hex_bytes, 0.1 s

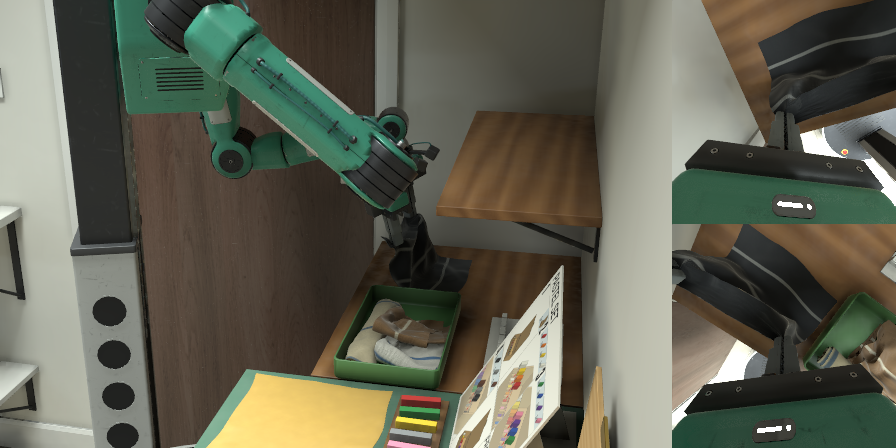R 121 708 1790, 23 96 13, 49 0 -87, 2. L 163 710 1963, 20 98 0, -69 14 -71, 3. Base. Camera 1629, 0 35 94, 100 1 0

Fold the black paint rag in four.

81B81F807800800800F8B8187EF80E7F580081AF7E800800800
